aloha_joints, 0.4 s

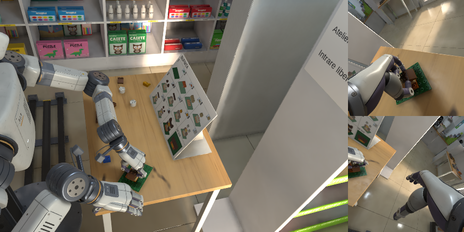R joints 117 93 -88 137 -95 84 -136, 390 -345 267, 0 0 -100, 100 0 0, 96, tips 15 -12 123, 21 106 124, 4 106 125, -13 107 122, -28 104 102. L joints 62 12 -80 104 35 -76 52, 478 -116 40, 2 0 -100, -80 60 -2, 16, tips 18 -25 107, 18 -67 108, 6 -45 62, -10 -43 55, -22 -42 50. Torso joints 560. Base. Camera 364 -708 1035, 26 64 -72, 96 -25 12
[1.090, 0.207, -1.398, 1.822, 0.603, -1.325, 0.911, 0.17, 0.018, -0.025, 0.107, 0.018, -0.067, 0.108, 0.006, -0.045, 0.062, -0.010, -0.043, 0.055, -0.022, -0.042, 0.050, 2.047, 1.627, -1.535, 2.383, -1.660, 1.472, -2.381, 1.00, 0.015, -0.012, 0.123, 0.021, 0.106, 0.124, 0.004, 0.106, 0.125, -0.013, 0.107, 0.122, -0.028, 0.104, 0.102, 0.560, 0.000, 0.000, 0.000]

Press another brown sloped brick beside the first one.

[1.076, 0.207, -1.408, 1.810, 0.589, -1.309, 0.910, 0.01, 0.019, -0.038, 0.102, 0.020, -0.053, 0.101, 0.006, -0.045, 0.062, -0.010, -0.044, 0.055, -0.021, -0.042, 0.050, 2.046, 1.626, -1.536, 2.381, -1.661, 1.471, -2.382, 1.00, 0.015, -0.012, 0.123, 0.021, 0.106, 0.124, 0.004, 0.106, 0.125, -0.013, 0.107, 0.122, -0.028, 0.104, 0.102, 0.560, 0.000, 0.000, 0.000]
